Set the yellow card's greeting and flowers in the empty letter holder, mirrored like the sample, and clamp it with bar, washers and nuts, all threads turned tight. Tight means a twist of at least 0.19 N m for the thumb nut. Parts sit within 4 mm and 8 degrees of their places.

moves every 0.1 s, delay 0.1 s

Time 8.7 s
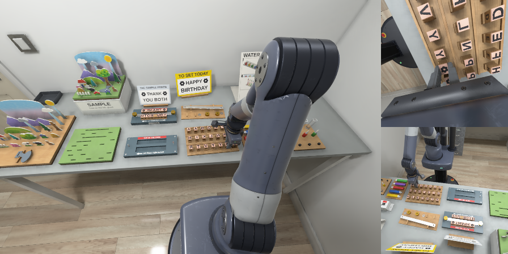C551 R549663357499600500491500600019e544533312

R490469500
R479469501
R465476502
R455486503
R449492504500501501500
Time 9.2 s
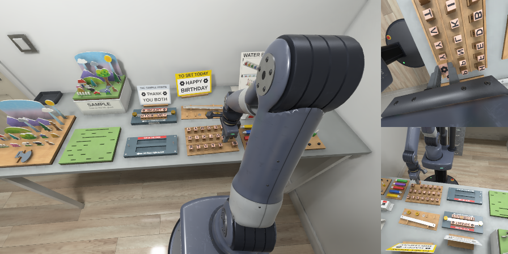C551 R540649358500600500491500600019e539527300

R449494504500501501500
R448495504
R448497503
R448498503500501501500
R449499504
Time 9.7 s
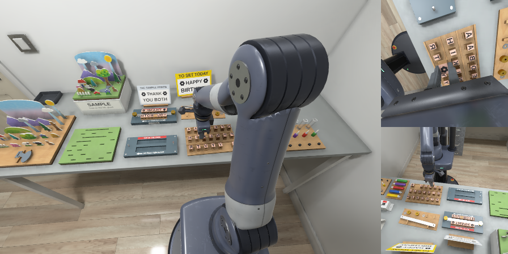C551 R512645360500600500492500600019e529528301

R449500504500501500500
R448501504
R449503503
R450505503
R456509503
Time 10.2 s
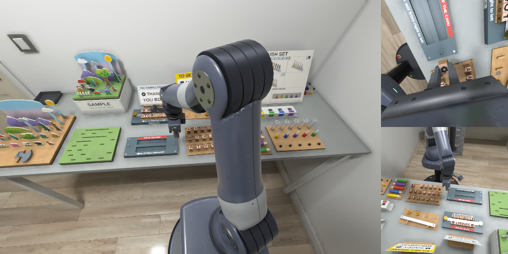C551 R483646363500600500493500600019e516533306

R462513503
R478515502500501501500
R494513500
R501507500
R502502500
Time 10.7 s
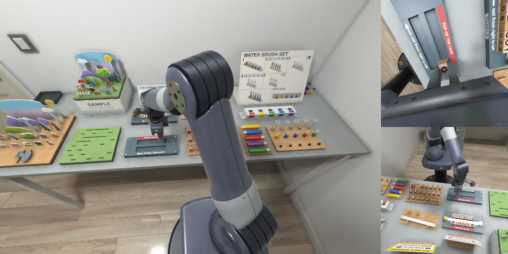C551 R467653364500600499494500600019e506539311

hold
hold
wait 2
R502499499
hold
hold
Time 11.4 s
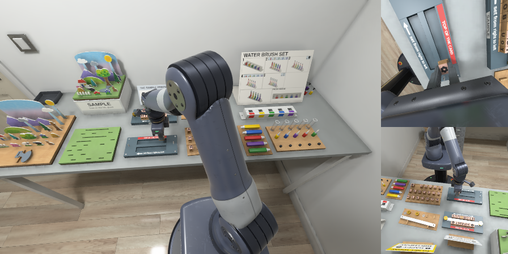C551 R468653364500600500494500600019e506539312

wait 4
R501500500
R501502500
R502504501
R502505501
R502505500
R502505500
